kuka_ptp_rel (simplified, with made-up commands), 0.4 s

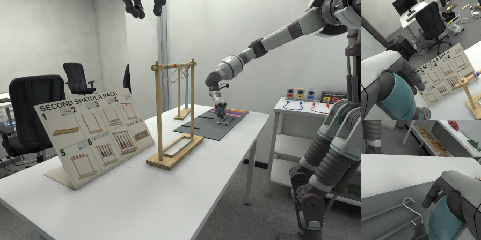R joints 74 49 -96 95 110 -53 -82, 531 -158 39, -1 0 -100, -38 93 1, 22, tips 25 29 133, 25 87 135, 9 54 92. L joints 104 78 -76 95 90 -71 4, 670 528 532, -2 0 -100, -97 25 2, 38, tips 21 -29 153, 29 -87 154, 6 -87 154. Torso joints 550. Base. Camera 420 1089 420, 27 -91 -30, -96 -28 -1

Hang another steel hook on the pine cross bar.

R: PTP_REL {A1 -0.55, A2 -0.36, A3 0.11, A4 -0.74, A5 -0.01, A6 0.12, A7 -0.51}
R: GRIP(21.7)
L: GRIP(38.9)
